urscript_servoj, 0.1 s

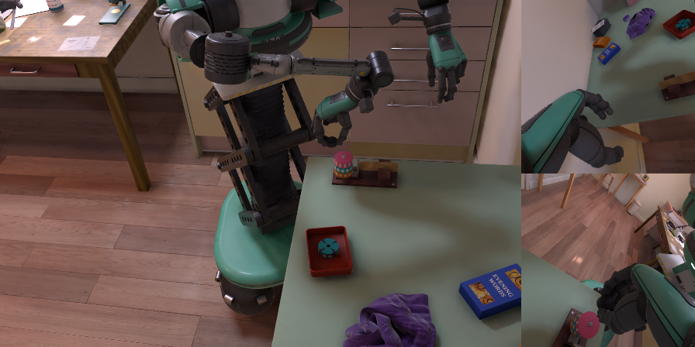R joints 107 0 -106 76 117 -111 -158, 407 14 129, 0 0 -100, -61 -79 0, 18, tips 15 31 124, 24 64 124, 6 63 124, -11 43 56, -22 42 51. L joints 57 98 -47 133 78 -56 30, 426 300 179, 0 1 -100, -97 23 0, 54, tips 15 -12 124, 24 -81 126, 7 -81 125, -10 -40 66, -22 -39 60. Torso joints 235. Base. Camera 1336 -498 993, -70 24 -67, 41 91 -10
servoj([1.8700, 0.0041, -1.8534, 1.3303, 2.0362, -1.9429, -2.7642]) # right
rq_move(207) # right
set_thumb([0.015, 0.031, 0.124]) # right
set_index([0.024, 0.064, 0.124]) # right
set_middle([0.006, 0.063, 0.124]) # right
set_ring([-0.011, 0.043, 0.056]) # right
set_little([-0.022, 0.042, 0.051]) # right
servoj([0.9997, 1.7019, -0.8200, 2.3252, 1.3533, -0.9699, 0.5167]) # left
rq_move(112) # left
set_thumb([0.015, -0.012, 0.124]) # left
set_index([0.024, -0.081, 0.126]) # left
set_middle([0.007, -0.081, 0.125]) # left
set_ring([-0.010, -0.040, 0.066]) # left
set_little([-0.022, -0.039, 0.060]) # left
set_torso([0.235])
set_base([0.000, 0.000, 0.0000])

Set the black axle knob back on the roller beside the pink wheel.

servoj([1.8336, -0.0799, -1.8146, 1.2335, 1.9626, -1.9856, -2.8256]) # right
rq_move(246) # right
set_thumb([0.017, 0.050, 0.117]) # right
set_index([0.022, 0.054, 0.122]) # right
set_middle([0.006, 0.054, 0.121]) # right
set_little([-0.021, 0.041, 0.052]) # right
servoj([1.0013, 1.7004, -0.8177, 2.3269, 1.3528, -0.9733, 0.5191]) # left
rq_move(111) # left
set_middle([0.006, -0.081, 0.125]) # left
set_little([-0.021, -0.039, 0.060]) # left
